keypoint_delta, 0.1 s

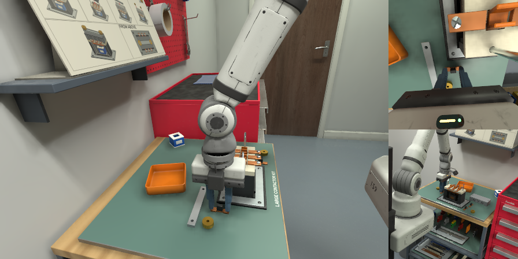R 35 363 379, 0 100 1, 96 0 -27, 28. Base. Camera 1199, -3 40 92, 100 7 0

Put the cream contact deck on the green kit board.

R500482500461501511538501489
